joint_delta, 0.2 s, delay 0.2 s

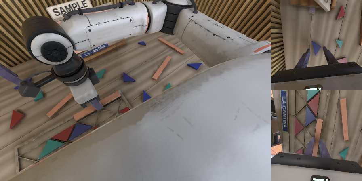R joints 87 13 -84 109 89 -96 3, 346 4 899, 0 0 -100, 100 4 0, 22. L joints 96 22 -104 42 -79 86 -49, 639 264 898, 2 1 -100, -92 -38 -2, 58. Torso joints 316. Base. Camera 128 -35 1269, 44 -27 -86, -52 -86 0

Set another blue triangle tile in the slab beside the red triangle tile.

R500500500500500500500478 L479488500471504496514500 B500500500
